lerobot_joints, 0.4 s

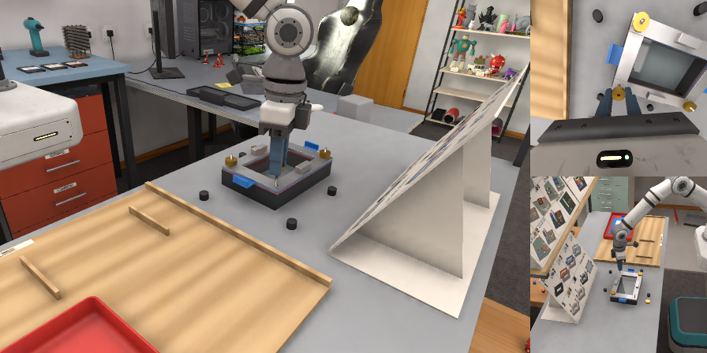R joints -26 47 85 0 49 -168, 617 270 87, 0 0 -100, -25 97 0, 22. Torso joints 569. Base. Camera 881 -238 369, -44 77 -47, 85 52 6
{"j1.pos": -25.9, "j2.pos": 46.5, "j3.pos": 84.9, "j4.pos": 0.1, "j5.pos": 48.6, "j6.pos": -168.5, "grip.pos": 20, "t1.pos": 568.9, "forward.pos": 0.0, "left.pos": 0.0, "turn_left.pos": 0.0}

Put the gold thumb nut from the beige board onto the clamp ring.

{"j1.pos": -25.9, "j2.pos": 47.3, "j3.pos": 85.3, "j4.pos": 0.1, "j5.pos": 47.4, "j6.pos": -168.4, "grip.pos": 12, "t1.pos": 568.9, "forward.pos": 0.1, "left.pos": 0.0, "turn_left.pos": 0.0}
